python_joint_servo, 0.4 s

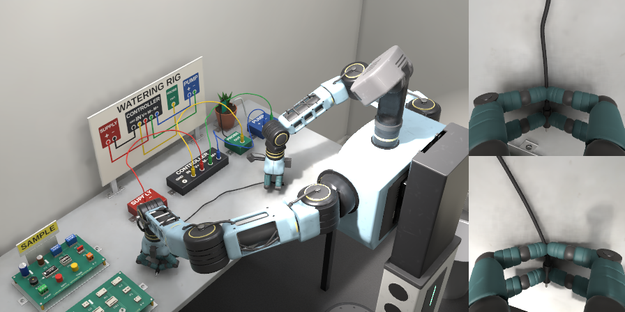R joints 87 24 -112 93 85 -67 128, 451 -66 -7, 0 0 -100, 54 -84 0, 0, tips 19 -6 108, 19 7 108, -19 9 107, -19 -9 107. L joints 82 68 -105 85 89 -67 53, 476 419 -7, 0 0 -100, -82 -57 0, 0, tips 19 4 107, 19 -6 108, -19 -9 106, -19 9 107. Torso joints 629. Base. Camera -473 1081 1340, 53 -56 -64, -73 -68 -2
right.servo_j([1.518, 0.411, -1.949, 1.627, 1.492, -1.175, 2.242])
right.gripper.move(0.000)
right.move_thumb(0.019, -0.006, 0.108)
right.move_index(0.019, 0.007, 0.108)
right.move_middle(-0.019, 0.009, 0.107)
right.move_ring(-0.019, -0.009, 0.107)
left.servo_j([1.431, 1.180, -1.833, 1.487, 1.546, -1.169, 0.920])
left.gripper.move(0.000)
left.move_thumb(0.019, 0.004, 0.107)
left.move_index(0.019, -0.006, 0.108)
left.move_middle(-0.019, -0.009, 0.106)
left.move_ring(-0.019, 0.009, 0.107)
torso.move(0.629)
base.move(0.000, 0.000, 0.000)

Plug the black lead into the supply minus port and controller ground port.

right.servo_j([1.517, 0.409, -1.950, 1.623, 1.492, -1.174, 2.240])
right.move_thumb(0.019, 0.011, 0.092)
right.move_index(0.019, -0.017, 0.081)
right.move_middle(-0.019, -0.014, 0.082)
right.move_ring(-0.019, 0.014, 0.082)
left.servo_j([1.429, 1.178, -1.834, 1.484, 1.548, -1.167, 0.919])
left.move_thumb(0.019, -0.011, 0.091)
left.move_index(0.019, 0.017, 0.080)
left.move_middle(-0.019, 0.014, 0.082)
left.move_ring(-0.019, -0.014, 0.082)
